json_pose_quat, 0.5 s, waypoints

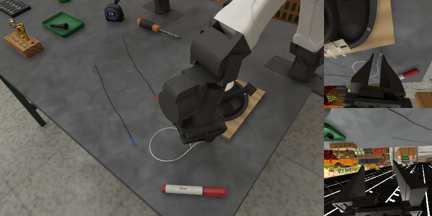R 285 -313 144, 85 9 -52, -19 97 -14, 75. L 414 253 21, 15 -10 -98, 36 93 -3, 23. Camera 675 442 515, -37 -52 -77, -73 67 -10
{"right": {"position": [0.285, -0.313, 0.144], "rotation": [0.488, -0.117, 0.864, -0.017], "gripper": 0.075}, "left": {"position": [0.414, 0.253, 0.021], "rotation": [0.085, 0.182, 0.979, -0.033], "gripper": 0.023}}

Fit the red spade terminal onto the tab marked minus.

{"right": {"position": [0.286, -0.313, 0.144]}, "left": {"position": [0.421, 0.179, 0.067], "rotation": [0.101, 0.418, 0.902, -0.044]}}
